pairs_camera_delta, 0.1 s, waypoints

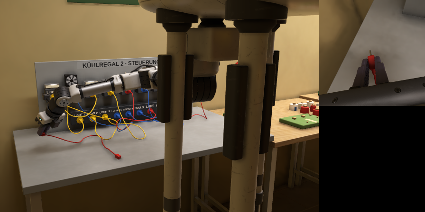R -511 112 1359, -55 67 49, 50 -20 84, 14. Base. Camera 508, 0 -97 -24

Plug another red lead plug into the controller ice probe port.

position x=+100 y=-10 z=-44 rotation rx=-0.3 ry=+4.1 rz=+0.8 grip=-14 | base forward=+0 left=+0 turn_left=+0.0
